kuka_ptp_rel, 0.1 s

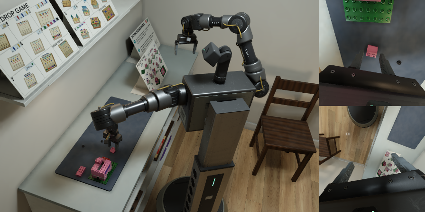R joints 155 -14 -132 84 -26 67 -155, 453 61 1299, 0 0 -100, 0 100 0, 110. L joints 82 112 -123 123 -53 -18 52, 133 569 849, 0 0 -100, 68 73 0, 45. Torso joints 787. Base. Camera -1102 649 2266, 73 -21 -66, -22 -97 6

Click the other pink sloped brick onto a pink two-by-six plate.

R: PTP_REL {A1 -0.02, A2 -0.07, A3 -0.01, A4 -0.10, A5 0.00, A6 0.06, A7 0.00}
L: PTP_REL {A1 0.23, A2 -0.70, A3 -1.70, A4 -0.89, A5 1.58, A6 -0.25, A7 -0.56}
